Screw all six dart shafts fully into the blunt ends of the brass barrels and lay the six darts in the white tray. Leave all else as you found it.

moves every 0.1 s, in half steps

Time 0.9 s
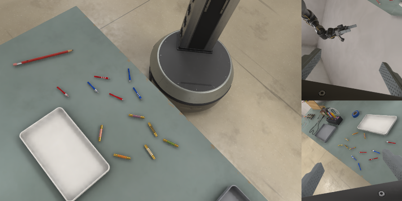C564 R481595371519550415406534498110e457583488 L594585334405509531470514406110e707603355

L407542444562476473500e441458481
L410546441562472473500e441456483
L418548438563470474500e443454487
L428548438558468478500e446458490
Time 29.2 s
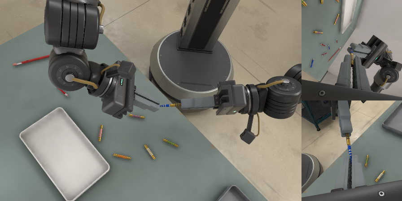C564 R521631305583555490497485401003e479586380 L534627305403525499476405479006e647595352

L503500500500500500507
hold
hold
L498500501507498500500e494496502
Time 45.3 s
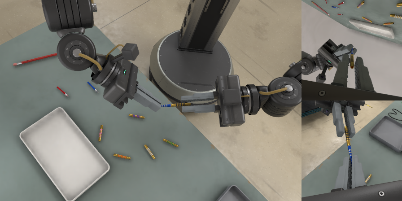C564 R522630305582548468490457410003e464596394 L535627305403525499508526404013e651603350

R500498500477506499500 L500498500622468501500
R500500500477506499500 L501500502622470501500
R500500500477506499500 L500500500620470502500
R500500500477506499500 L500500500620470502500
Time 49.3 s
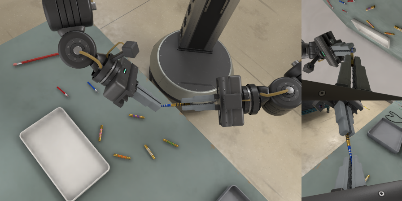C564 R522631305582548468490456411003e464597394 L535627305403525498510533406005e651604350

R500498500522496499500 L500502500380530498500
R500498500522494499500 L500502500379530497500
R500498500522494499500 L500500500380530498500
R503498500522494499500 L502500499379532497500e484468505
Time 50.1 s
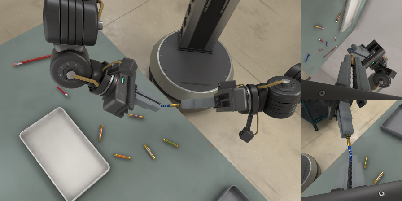C564 R522630305583554488497483401003e478586380 L535627305403525498477407471006e647594351

L500500503483504500500
hold
hold
L501500502500502500500
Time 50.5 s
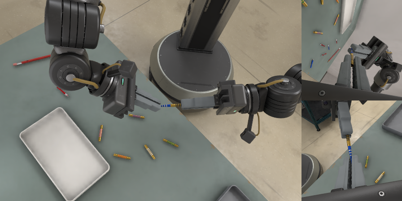C564 R522630305583554490497485401003e479586380 L535627305403525498476405479006e647594352

hold
L500500500500502500510
hold
hold
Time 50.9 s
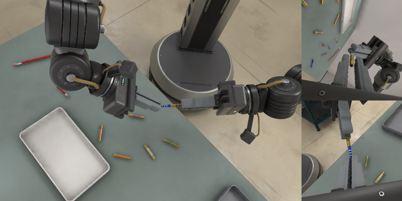C564 R522630305583555489497485401003e479586380 L535627305403525499476405479016e647594352

hold
R487504499
R463510500500504500500e491498509
R427518498497514507500e471496528
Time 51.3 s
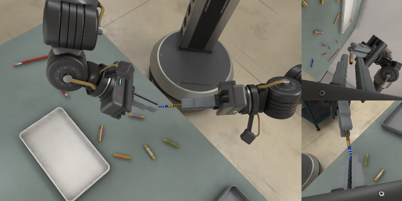C564 R519631305583555489497485401003e479586380 L535627305403525499476405479016e647594352

R396522494491530519500
R383522491490546524500 L500498503
R384520493494560526500
R394514493504570522500 L501498502522494499500
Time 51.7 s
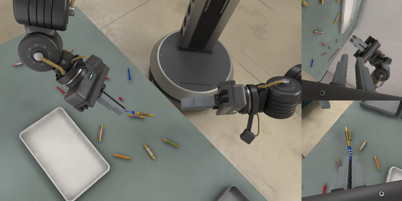C564 R498636303569564466473479406003e467587392 L535627305403525499476405479016e647594352

R408508495511574515500 L502500499559484499500
R419506494514576505500 L502500499592476500500
R429506497514576499500 L502500499604472501500
R434504498514576495500 L501498502607472501500
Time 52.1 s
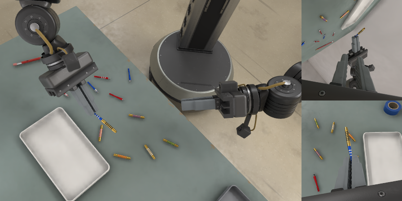C564 R482637302542571444432484429003e459590404 L535627305403525498482428433016e649597351

R438504500511576492500 L501500502606472502500
R440506499510578490500 L502500499607472501500
R444508498509578489500 L502500499606472502500
R446512500507578490500 L500498500606472502500
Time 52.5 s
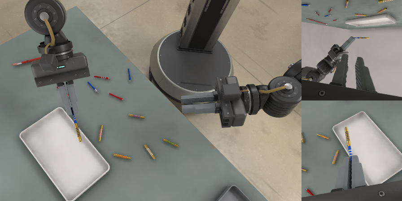C564 R470639302514574434405493471003e456592409 L535627305403525498499491400016e651601350

R445516503506578491500 L501500502607472501500
R449524505504578492500 L500498500607474501500
R454532504504578492500 L500500500607474501500
R466544505504566495500 L500500500604472501500
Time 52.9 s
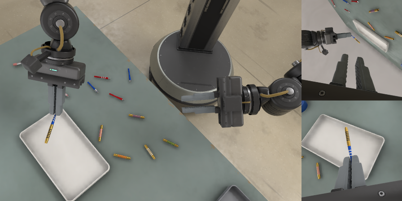C564 R460643303485576437403500523003e457593406 L535627305403525499516559421016e651606350

R480552502503546498500 L500500500604472501500
R492546503502526499500 L501500502584478500500
R498526501500512500500 L500500503547488500500
hold
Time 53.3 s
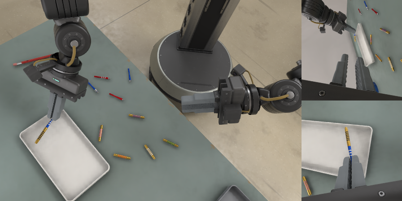C564 R457651303472577443410500544003e460595401 L535627305403525498524591467016e650610351

L500498500
R501498502
hold
hold
hold
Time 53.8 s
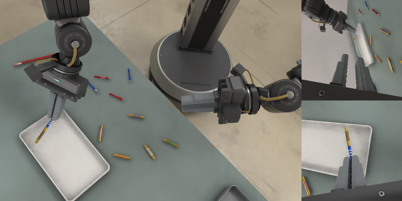C564 R457651303472577443410500544003e460595401 L535627305403525498524591467016e650610351

R502508499
R500518497
R499526498500502500500
R498526497
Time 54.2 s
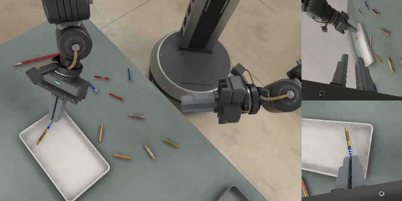C564 R457654303472577443410500545003e460597401 L535627305403525498524591467016e650610351

R499524498
R500518497
R500512500
R500506500500500500513
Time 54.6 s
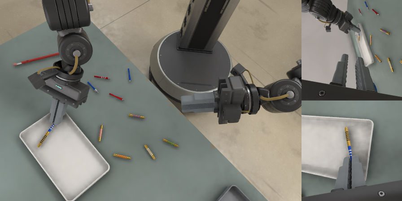C564 R457658302472577443411500545003e460598401 L535627305403525498524591467016e650610351

hold
hold
hold
hold
hold
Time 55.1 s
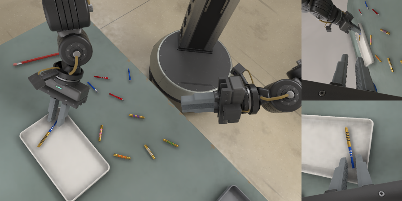C564 R457658302472577443411500545016e460599401 L535627305403525498524591467016e650610351

R502474499500498500500 L520484500534492500500
R506448498498492501500 L540470501570482501500
R530426493492474503500 L554458500593476502500e550504491
R560424491487456502500 L551462502593478502500e539504492
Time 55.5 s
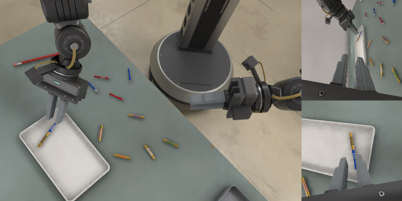C564 R457652302473577442409500542016e459596402 L539624305403525498525597496016e655611350

R584440486482442503500e479492540 L531472502593478502500e520506498
R597464484481436501500e483500535 L511490502592476500500
R603488485482432499500 L500500500592476500500
R605496485485428496500 L500502500594476501500
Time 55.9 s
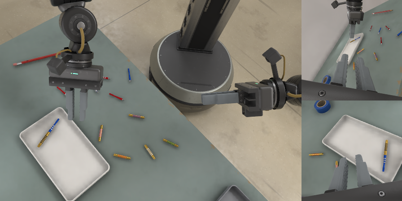C564 R476642299501568427400501500016e456596408 L545620305403525498518576563016e657613350

R603500489489426495500 L500500500594476501500
R603502492493426497500 L501500502593478502500
R602508495497426500500 L502498499593476502500
R602512495500426500500 L500500500593476502500
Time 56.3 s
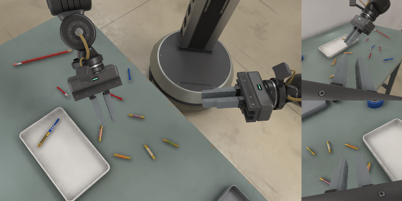C564 R495642297537564433412502453016e457598405 L545620306403525498504524597016e654617351

R602516495502428503500 L500500500594476501500
R602518495505430506500 L500500500593478502500
R603526492504434509500 L500500500593476502500
R601534489505442511500 L500498500593476502500
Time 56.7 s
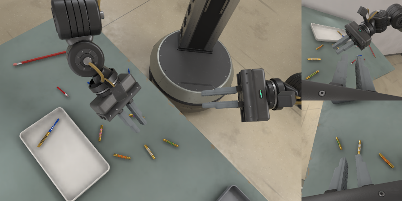C564 R515646296561567458442500418016e467595390 L544619305403525498489463592016e650619352

R581542486503460508500 L501500502594476501500
R557540486501480504500 L500500500587478501500
R527528493501494502500 L498500501557486500500
R509510499500498500500 L498498501524494500500
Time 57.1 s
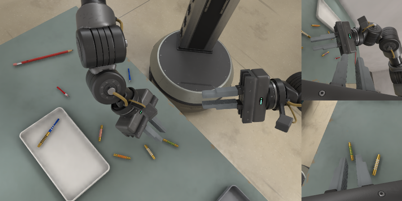C564 R527654294565570471459500409016e477596379 L545620305403525498479420556016e646621353

hold
hold
hold
hold
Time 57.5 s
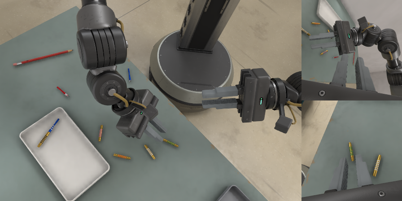C564 R527654294565570471459500409016e478596379 L545620305403525498478419555016e646621353

R509508496
R517518493
R523524491 L500500500
R521522492
